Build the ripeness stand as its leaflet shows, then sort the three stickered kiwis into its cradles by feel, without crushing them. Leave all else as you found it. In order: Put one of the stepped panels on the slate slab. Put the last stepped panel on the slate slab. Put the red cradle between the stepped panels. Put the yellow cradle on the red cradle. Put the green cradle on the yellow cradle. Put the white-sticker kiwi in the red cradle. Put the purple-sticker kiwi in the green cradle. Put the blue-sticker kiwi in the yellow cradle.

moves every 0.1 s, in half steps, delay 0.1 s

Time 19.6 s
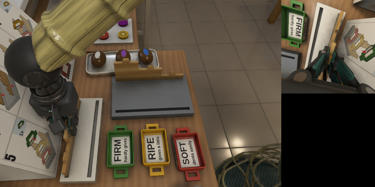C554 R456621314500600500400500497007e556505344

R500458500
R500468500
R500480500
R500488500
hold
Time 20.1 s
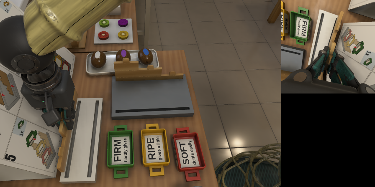C554 R456613314500600500400500497008e559502344

hold
hold
R518502505500494500500e510492517
R534502511500486500500
R541500514499478502500
R540500513500470500500
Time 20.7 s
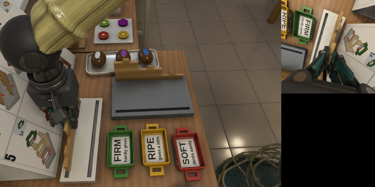C554 R461613315499600500400499490008e562499349

R536502511502464501500
R535502512502464501500
R537502514500464500500e517492541
R535502512500464500500e517494546
R535502512502464501500e517494541
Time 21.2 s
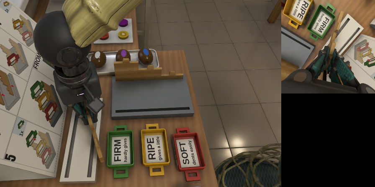C554 R470614318498600500408498462008e566496357

R536502511502464501500
R536500511500464500500
R536502511501464498500
R535502512500464500500
R536502511502464501500
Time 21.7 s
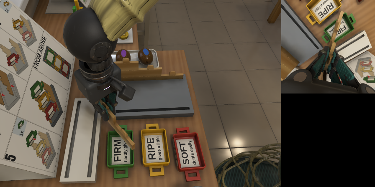C554 R480615322497600500428498430008e573494370

R536502511502464501500e517498541
R536502511502464501500e517502546
R535502512500464500500
R535502512500464500500
R535502512500464500500
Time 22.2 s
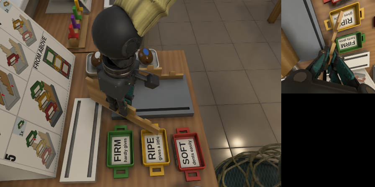C554 R489616324496600500453498412008e577494379

R536502511502466501500
R536500511502466501500
R536500511503464500500e517508546
R538502512501464498500
R537504514500466500500
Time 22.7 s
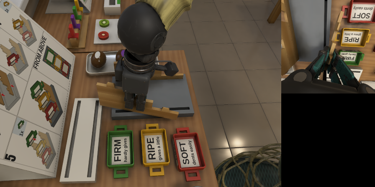C554 R500617328495600500489499401008e583496392

R538504512500474500500
R535502510500484500500
R523500506500492500500
R510500502
hold
